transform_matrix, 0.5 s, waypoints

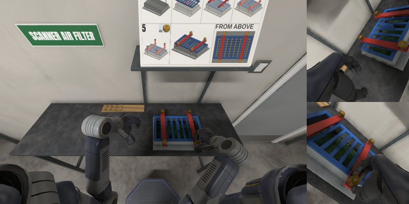R 335 -248 98, 0 -1 -100, 100 7 0, 15, tips 14 30 124, 25 64 125, 5 56 123, -10 43 56, -22 41 51. L 366 103 172, 0 0 -100, -86 51 0, 42, tips 16 -18 124, 24 -75 125, 6 -76 125, -10 -40 66, -21 -39 59. Base. Head 0 49. Camera 110 -1 686, 66 0 -75, 0 -100 0
right matrix: -0.074 0.997 -0.003 0.335 0.997 0.074 -0.006 -0.248 -0.005 -0.003 -1.000 0.098; gripper: 0.015; thumb: 0.014 0.030 0.124; index: 0.025 0.064 0.125; middle: 0.005 0.056 0.123; ring: -0.010 0.043 0.056; little: -0.022 0.041 0.051
left matrix: -0.505 -0.863 -0.001 0.366 -0.863 0.505 0.002 0.103 -0.001 0.001 -1.000 0.172; gripper: 0.042; thumb: 0.016 -0.018 0.124; index: 0.024 -0.075 0.125; middle: 0.006 -0.076 0.125; ring: -0.010 -0.040 0.066; little: -0.021 -0.039 0.059
base: 0.000 0.000 0.000
head: 0.001 0.850

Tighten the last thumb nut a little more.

right matrix: -0.069 0.998 -0.004 0.336 0.998 0.069 -0.003 -0.246 -0.003 -0.004 -1.000 0.098; gripper: 0.028; thumb: 0.014 0.023 0.124; index: 0.026 0.072 0.125; middle: 0.005 0.066 0.125; ring: -0.010 0.042 0.056; little: -0.022 0.040 0.052
left matrix: -0.505 -0.863 0.000 0.366 -0.863 0.505 0.001 0.104 -0.001 0.001 -1.000 0.172; gripper: 0.043; thumb: 0.015 -0.017 0.124; index: 0.023 -0.076 0.126; middle: 0.006 -0.075 0.126
